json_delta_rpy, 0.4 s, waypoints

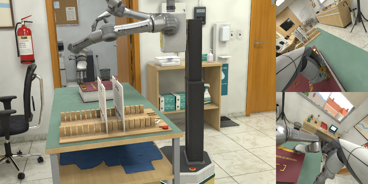R 558 75 1283, 0 0 -100, 100 0 0, 104, tips 9 -10 133, 25 112 135, 7 113 135, -11 113 131. L 707 209 947, 0 1 -100, 21 -98 -1, 16, tips 16 -34 134, 26 -65 136, 7 -68 135, -11 -43 67. Base. Camera 212 2231 1333, 5 -97 -23, -100 -4 -3

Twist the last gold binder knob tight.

{"right": {"position": {"x": -0.8, "y": 0.5, "z": 0.4}}, "left": {"position": {"x": -0.6, "y": -0.4, "z": 0.5}, "rotation": {"roll": -0.5, "pitch": -0.1, "yaw": -54.5}, "grip": 0.02, "thumb": {"thumb_x": 0.7, "thumb_y": -9.2, "thumb_z": -2.7}, "index": {"index_x": -1.2, "index_y": 6.3, "index_z": -1.8}, "middle": {"middle_x": -0.1, "middle_y": 5.3, "middle_z": -1.8}, "ring": {"ring_x": 0.0, "ring_y": -1.0, "ring_z": -4.0}}, "base": {"forward": 0.1, "left": 0.0, "turn_left": 0.0}}
